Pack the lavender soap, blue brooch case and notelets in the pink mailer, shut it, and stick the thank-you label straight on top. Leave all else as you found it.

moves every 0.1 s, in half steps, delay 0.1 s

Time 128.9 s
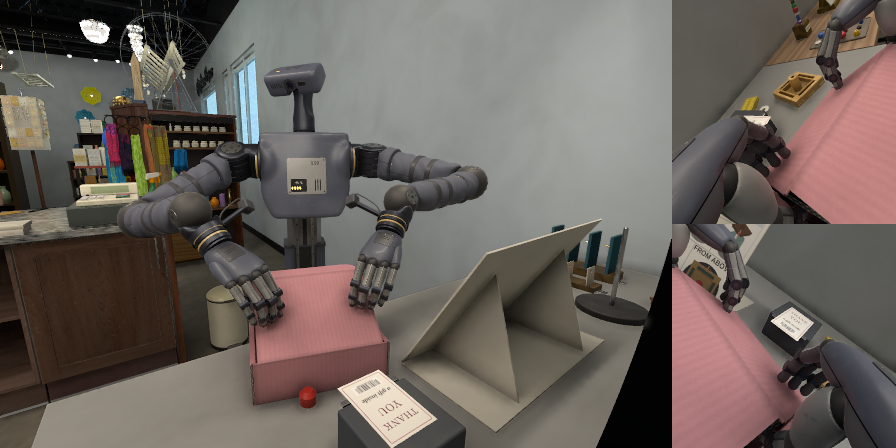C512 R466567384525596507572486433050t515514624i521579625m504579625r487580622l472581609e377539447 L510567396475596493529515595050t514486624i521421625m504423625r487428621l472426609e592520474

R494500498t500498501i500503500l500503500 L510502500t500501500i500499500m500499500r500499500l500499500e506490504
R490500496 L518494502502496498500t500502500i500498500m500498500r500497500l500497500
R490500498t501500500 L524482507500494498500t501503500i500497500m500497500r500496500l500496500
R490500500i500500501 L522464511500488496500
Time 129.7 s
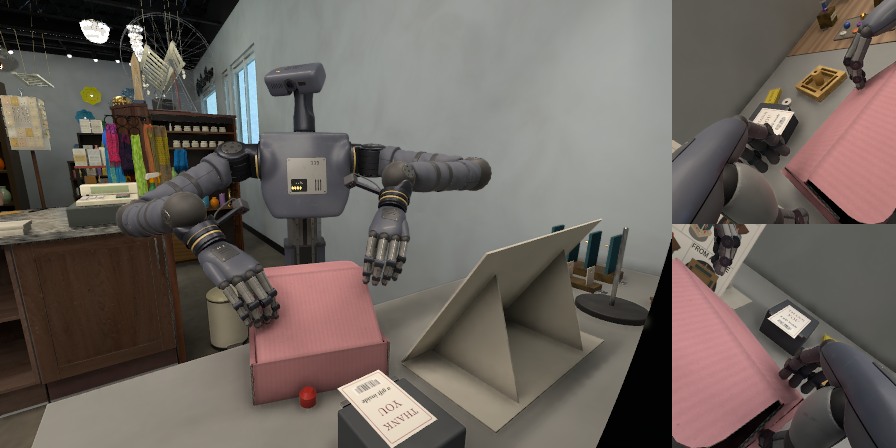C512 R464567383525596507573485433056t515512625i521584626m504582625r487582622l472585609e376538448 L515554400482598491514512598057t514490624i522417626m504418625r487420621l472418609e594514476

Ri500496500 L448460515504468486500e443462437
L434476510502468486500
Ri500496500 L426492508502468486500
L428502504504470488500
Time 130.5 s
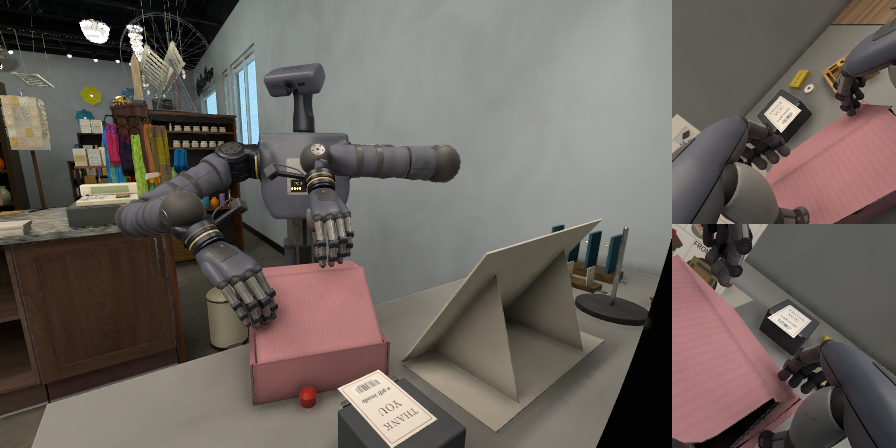C512 R463567382524597506575486435055t515511625i521581626m504582625r487582622l472585609e376538447 L490549403502600492475509596056t515489624i522418626m504418625r487418621l473416609e564506452

R509490474490476510500e527482477 L478518495
R517494468488472512500i500502500e539480471 L488512496500500500500
R523498467486470512500i500503501 L494508498
R525500467486470512500i500503501
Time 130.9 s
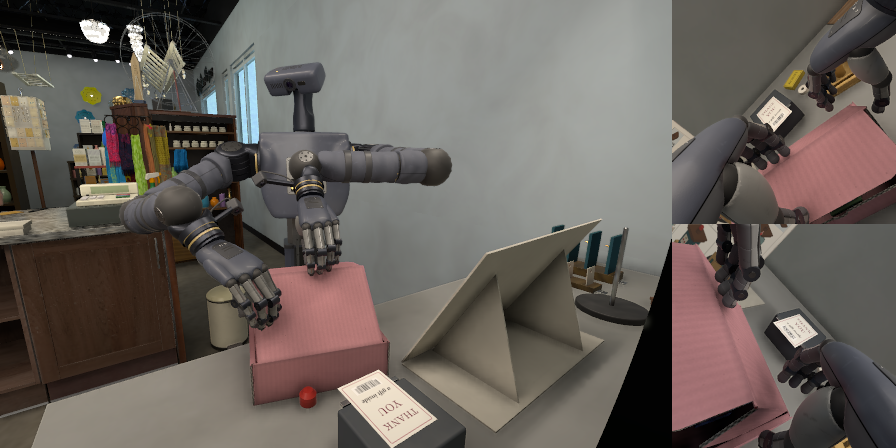C512 R465565375516599502587487452055t515511625i521580625m504582625r487582622l472585609e382535442 L486553402503600492474509596056t515489624i522418626m504418625r487418621l473416609e558508449

R527502467486468512500
R533506471486468512500 Lt501499500
R537510477486470512500
R542514483486470512500
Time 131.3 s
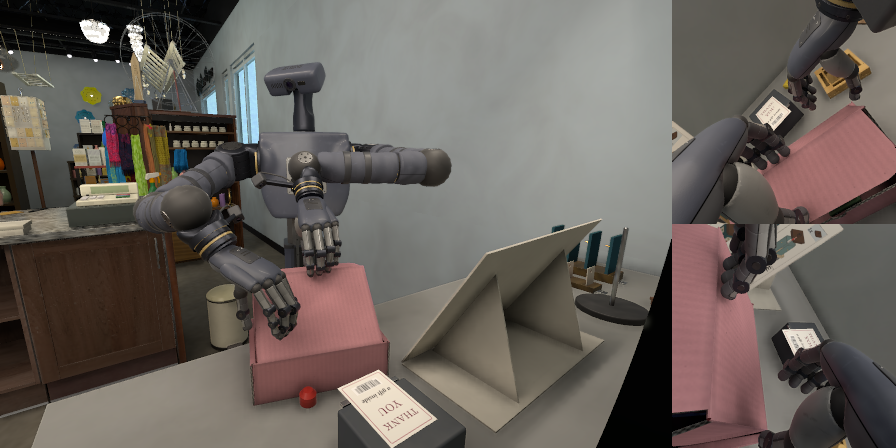C512 R472566368507600494597492475056t515511625i521582626m504582625r487582622l472585609e395532436 L486553402502600492474509596056t515489624i522418626m504418625r487418621l473416609e557508449

R548518489486468512500
R552520491486468512500
R552524493486470512500
R546528495488474510500
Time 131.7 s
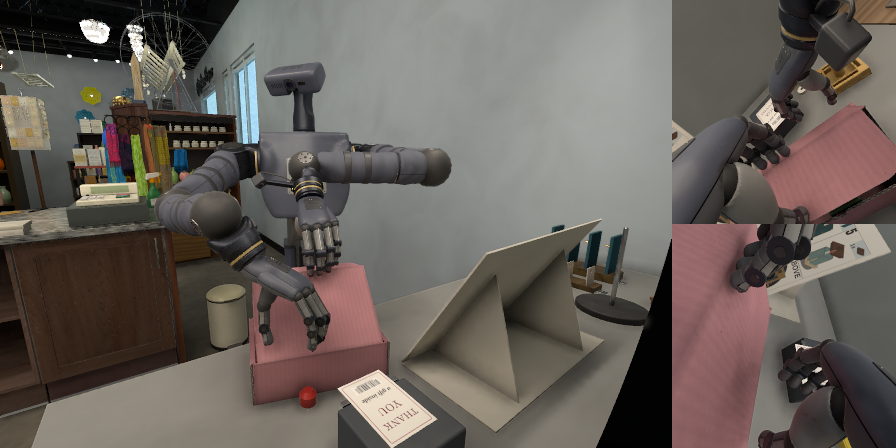C512 R482571365500599485600500500056t515511625i521582626m504582625r487582622l472585609e409530432 L486553402502600492474509596056t515489624i522418626m504418625r487418621l473416609e557508449

R536534499490478510500
R524536501492484506500
R514534502496490502500
R506530506498496502500
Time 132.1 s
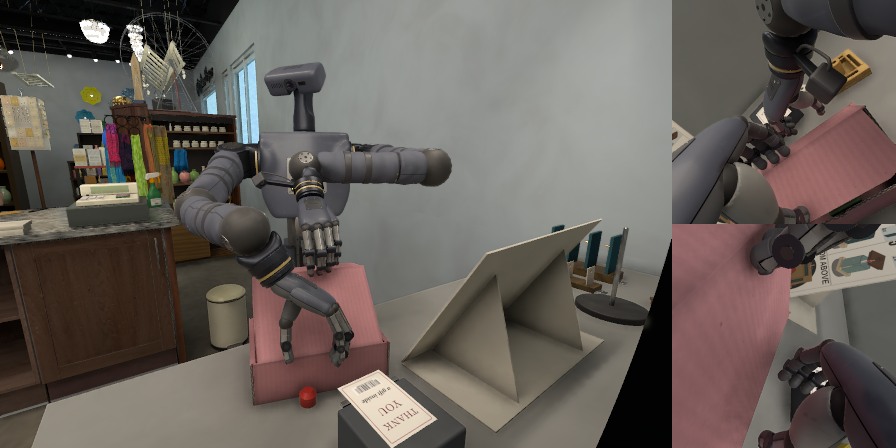C512 R489578365497598478599506515056t515511625i521582626m504582625r487582622l472585609e420530431 L486553402502600491474509596056t515489624i522418626m504418625r487418621l473416609e557508449

R500522508 Lt500499501
R496512508
hold
Lt500499500
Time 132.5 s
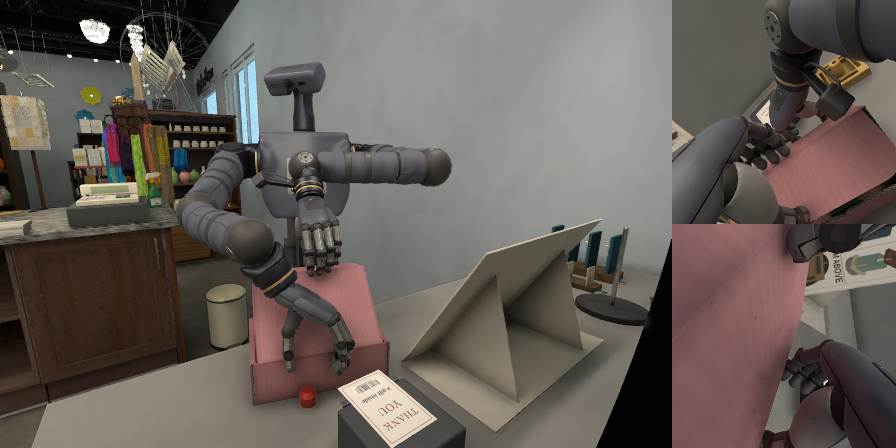C512 R489582366497597478598507516056t515511625i521582626m504582625r487582622l472585609e420532432 L486553402502600492474509596056t515488625i522418626m504418625r487418621l473416609e557508449

hold
hold
R502500502504500498500 L500498496
R504502502506500496500 L502496494t500500499
R504502500508498496500 L502498490
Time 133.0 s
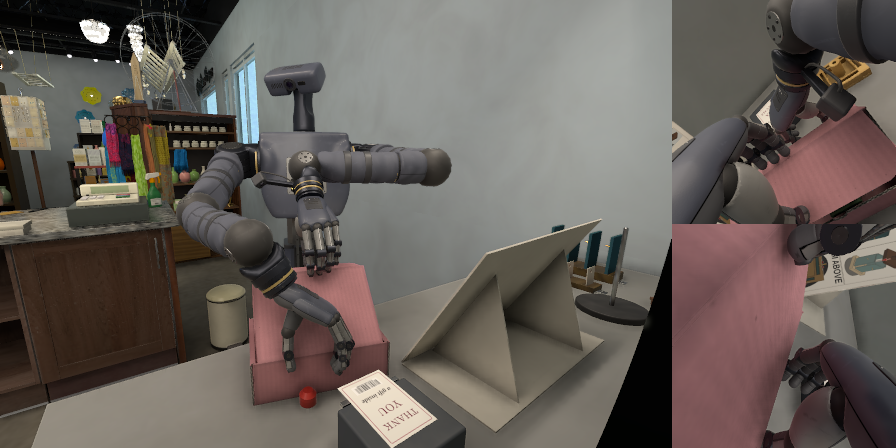C512 R489582366498598479599505516056t515511625i521582626m504582625r487582622l472585609e420532432 L486553402502600492474509596055t515488625i522418626m504418625r487418621l473416609e557508449

R504502500510498498500 L504502488
R504500500508500498500 L504510486
R502500500504500498500 L506518484
R500500500 L504524484
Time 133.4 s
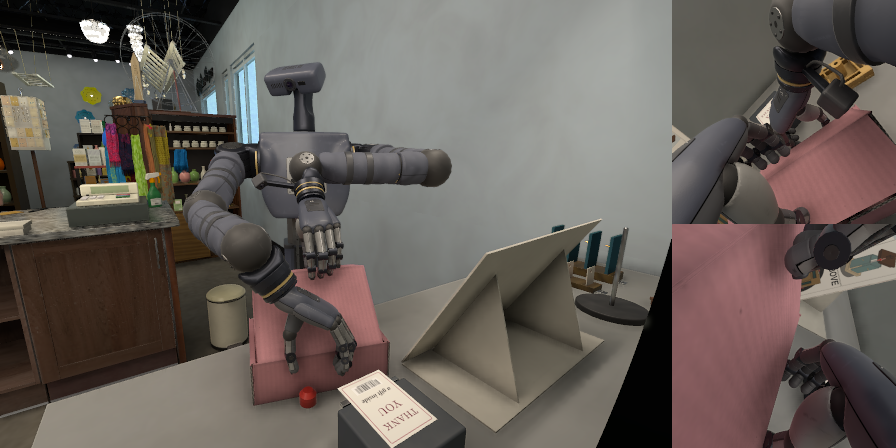C512 R490583366500599485599502517056t515511625i521582626m504582625r487582622l472585609e424531432 L487554399502600492474509596057t515490624i522418626m504418625r487418621l473416609e557508449

L504528482t499497500e498510500
L504528480e500504500
L506528482t500495500e498510500
Ri500501499 L504528488498500500500
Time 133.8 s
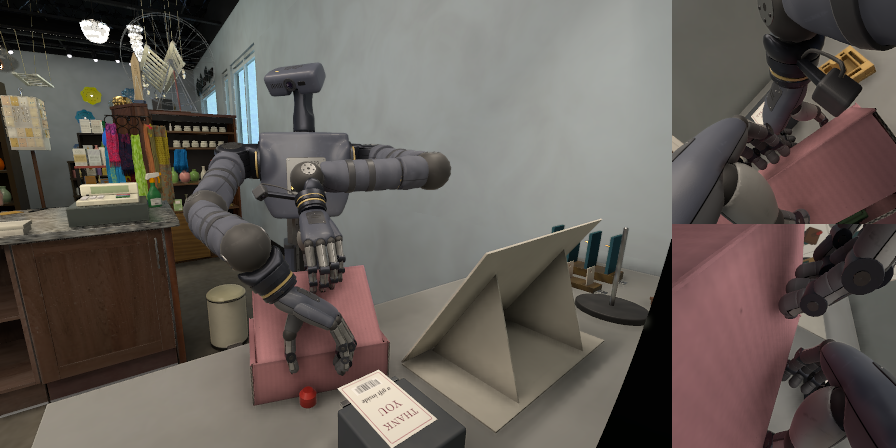C512 R490583367500599485599502517056t515511625i521582626m504582625r487582622l472585609e425531432 L488559395502600492474509596058t514491624i522418626m504418625r487418621l473416609e557510449

L502530496494500500500t500494501
L500530504490500498500t501494501
L498530510486500496500
Ri500500501 L498530514480500494500t501494500i499500500
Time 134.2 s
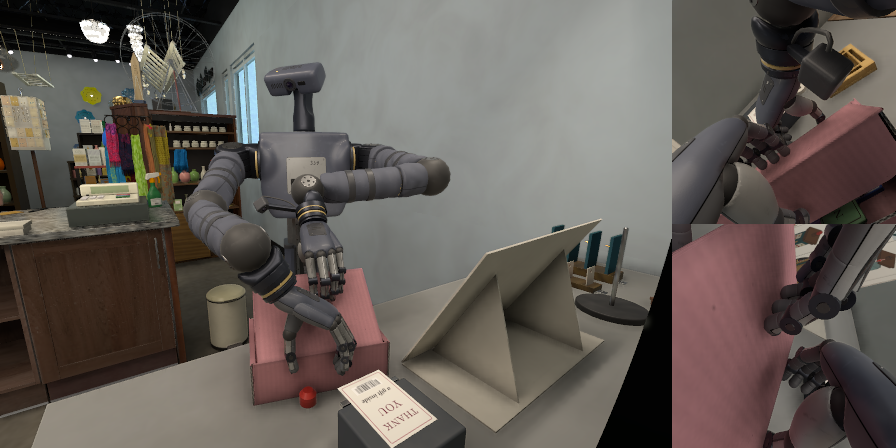C512 R490582367500599485599502517056t515511625i521582625m504582625r487582622l472585609e425531432 L488565395503599487474514596058t514490625i522418625m504418625r487418621l473416609e557513450

L498532514476500493500t501497500r500502500l500502500
L498532514474500493500t501494500i500503500m500502501r500505500l500505500
Rt500501499 L498530512474500493500t500493499i500504499m500502500e484516498
L498528510478500493500i500504500
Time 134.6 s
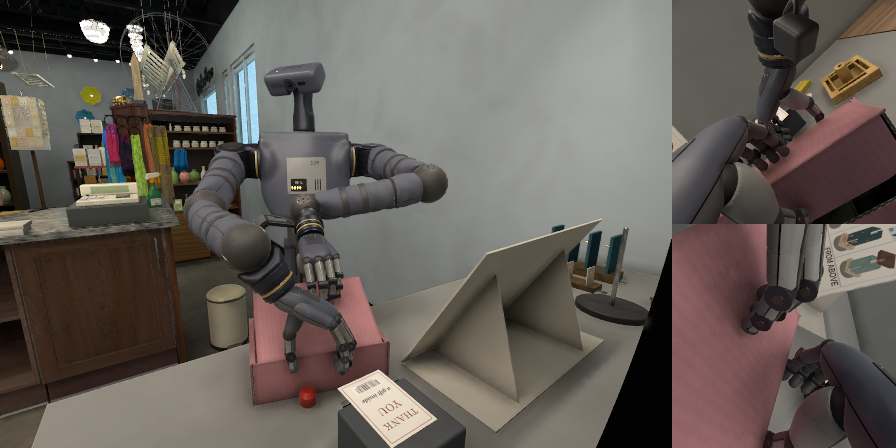C512 R490582367500599485599502517056t515511625i521583626m504582625r487582622l472585609e425531432 L487570397508595469476532592058t515490625i521418625m504417625r487421621l473419609e556518450

L498524508482500496500r500501500
L498520506486500496500
Rt500499500 L498514504492500498500t500494500
Lt500496500i500502500
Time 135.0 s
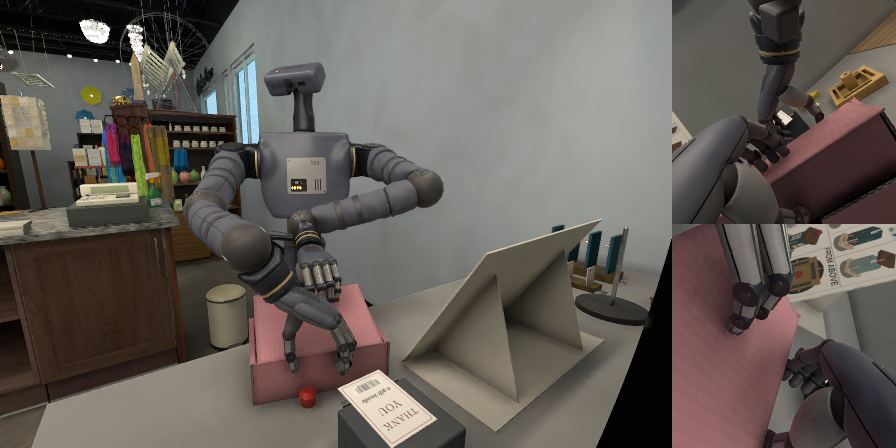C512 R490582367500599485599502517055t515512624i521583626m504582625r487582622l472585609e425531432 L487574398512589457477545586057t515489624i521418625m504417625r487421621l473420609e554521450

Ri500499499 L500506500500500500500t500497500m500501500
Lt500498500i500501500
Lt500498500
Ri500501500 L500504500t500499500
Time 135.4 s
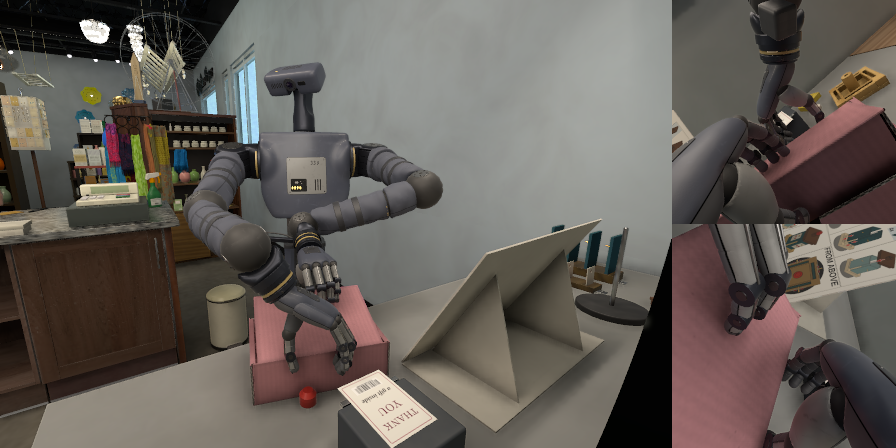C512 R490582367500599485599502517055t515511624i521581625m504582625r487582622l472585609e425531432 L487574399512589456477546586058t515490624i521418625m504417625r487421621l473420609e553521450

Lt499498500r501500500
Lt499496500
R500502498 Lt499495500i500502500
hold
Lr499500500
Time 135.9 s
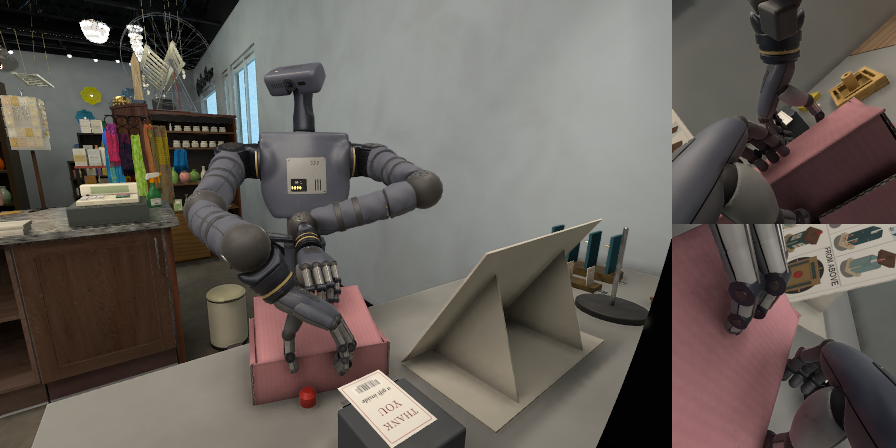C512 R490583366500599485599502517056t515511624i521582625m504582625r487582622l472585609e425531432 L487575399512589456477546586058t515491624i521418625m504417625r488421621l473420609e553521450

hold
hold
R500496496 L500502504500500500500
R500488492502502500500 L500500508
R496474490502508498500 L502496514498500500500
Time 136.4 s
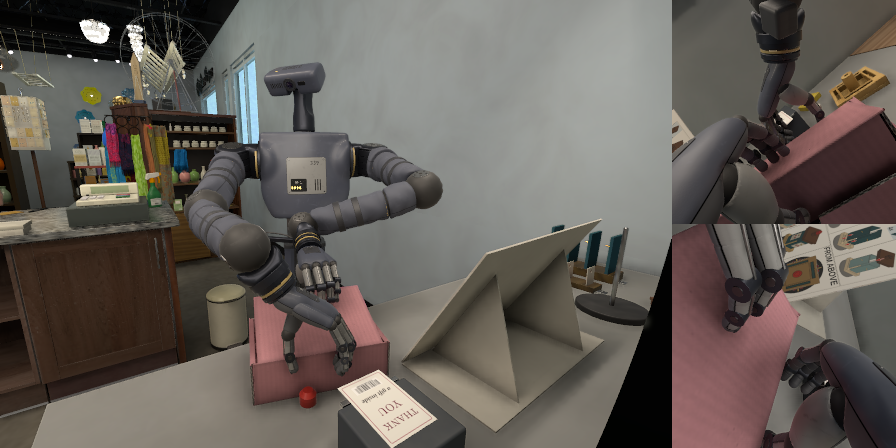C512 R490582366500599486599502517056t515511624i521582625m504582625r487582622l472585609e425531432 L487575399512589456477546586058t515490624i521417625m504417625r487420622l473420609e553522450

R490460490500516498500 L502492520i500503500m500503500
R482446488500522498500e458482493 L501488524498500498500t498496500
R476436487502528496500 L501486528496500498500t497495500i500504500m500503500l500501500
R468440489500530494500 L499488528t501501500i500499500m500499500r500497500l500496500
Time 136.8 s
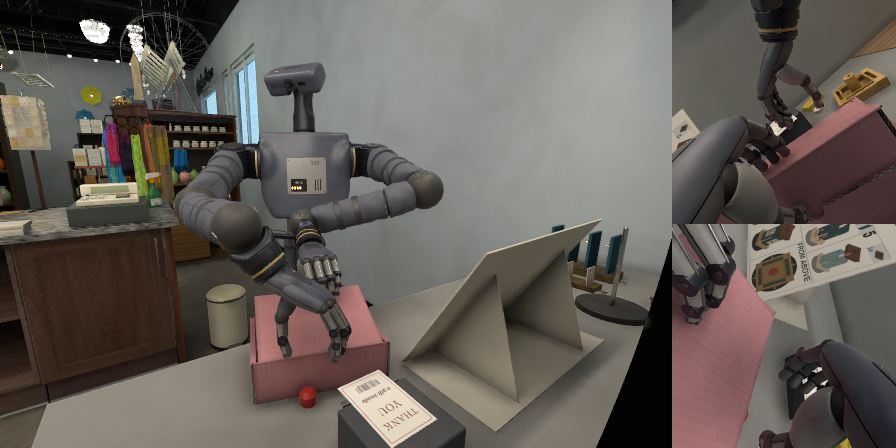C512 R488572363500599486600501503056t515511624i521582625m504582625r487582622l472585609e421528430 L487573403512588454477548585053t514487624i521419626m504419625r487421621l473420609e554522450

R464448489498530490500 L499494524i500498500
R468466491496524488500 L500500518502498500500e496496498
R484488496498510492500 Ll500498500e498496498
Li500501500m500501500
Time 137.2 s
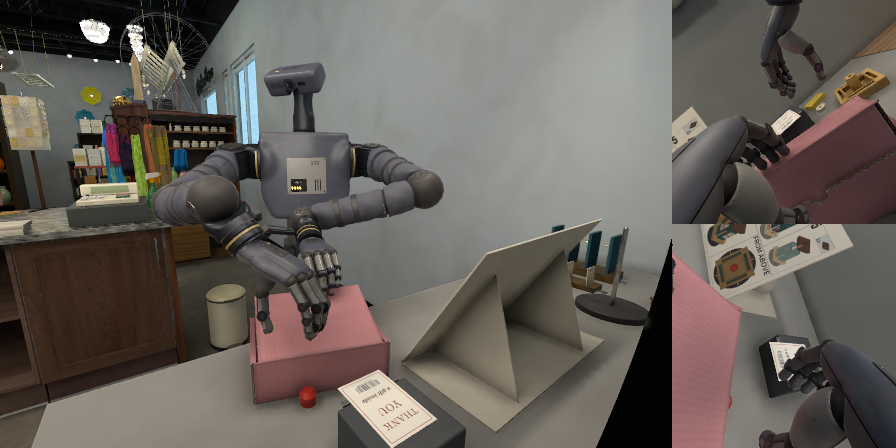C512 R481563361504599484598493484056t515511624i521582625m504582625r487582622l472585609e408527431 L487571408513588454477548585057t515488624i521417626m504417625r487418621l473417609e554521450

R504502500500500500500
R502500500
Li500502500m499501500
L498500500
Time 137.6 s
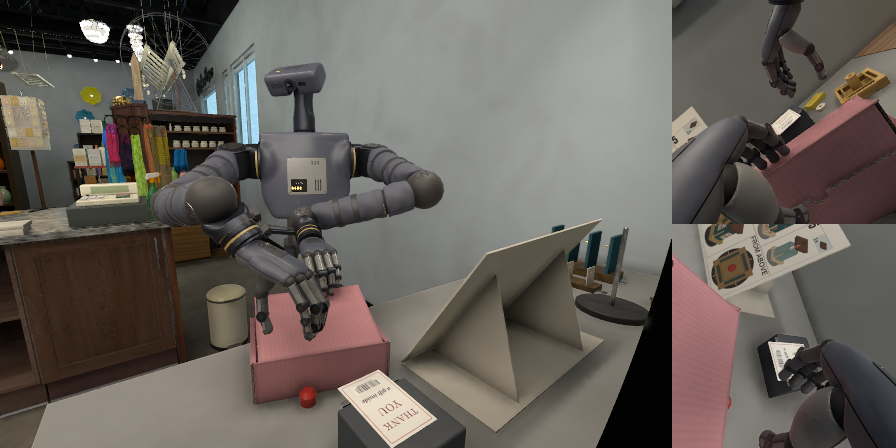C512 R481563361505599485598493484056t515511624i521582625m504582625r487582622l472585609e407527431 L487571408513588454477548585056t515488624i521417626m504417625r487418621l472415609e553521450

R504502502500498502500 L498498498m499502500
R508504504502496504500 Lm500502500
R494496500500502498500 L500502504
R470486493494514486500 L498508512504500502500
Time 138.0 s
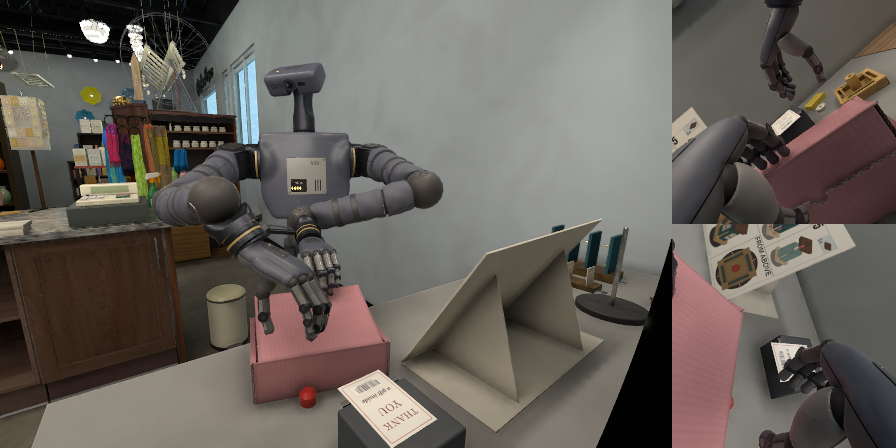C512 R482563362504599485599494485056t515511624i521582625m504582625r487582622l472585609e408527431 L487571408513588454477548585055t515488624i521418626m503418625r487418621l472415609e553521450

R454482491491522476500 L496520516508500502500i499501499
R450482491487522474500 L496532514510500502500
R452486491487522474500 L498536510i499502500
R456490489487522474500 L500534508i500502500m501503500
